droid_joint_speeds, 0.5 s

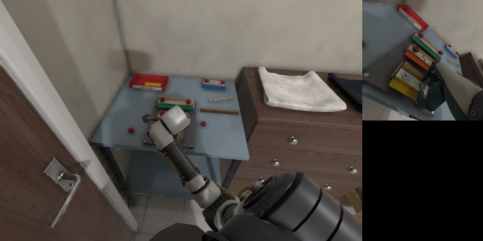R joints 10 11 111 -15 -93 42, 449 -352 35, 0 0 -100, 70 -71 0, 19, tips 17 23 107, 17 71 108, 7 44 73, -10 41 62, -22 40 56. Torso joints 358. Base. Head -39 44. Camera 69 -56 611, 53 -45 -71, -63 -77 2

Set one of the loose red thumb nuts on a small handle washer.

[0.08, 0.02, 0.09, 0.02, -0.16, -0.05, 0.80, 0.000, 0.000, 0.000, 0.000, 0.000, 0.000, 0.000, 0.001, 0.002, 0.000, 0.000, 0.006, -0.001, 0.000, 0.006, 0.000, 0.000, 0.000, 0.000, 0.00, 0.00]
